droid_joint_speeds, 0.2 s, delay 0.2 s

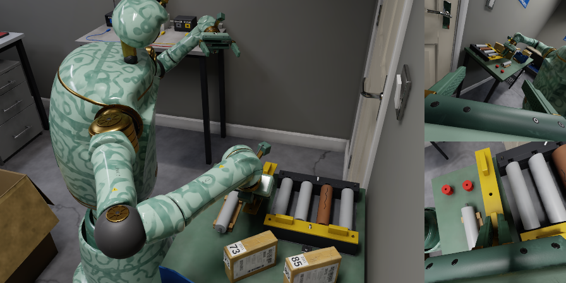R joints 110 83 -95 126 -96 69 -45, 460 -267 76, 21 49 -85, 91 -40 -1, 11. L joints 8 57 40 115 -72 99 -70, 409 331 237, 25 -95 -17, -95 -28 17, 110. Torso joints 182. Base. Camera 358 -1017 760, 0 83 -56, 100 -3 -4

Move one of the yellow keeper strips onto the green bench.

[-0.10, 0.00, -0.04, -0.02, 0.00, -0.16, -0.05, 1.00, 0.00, 0.00, 0.00, 0.00, 0.00, 0.00, 0.00, 0.00, 0.000, 0.000, 0.000, 0.00]
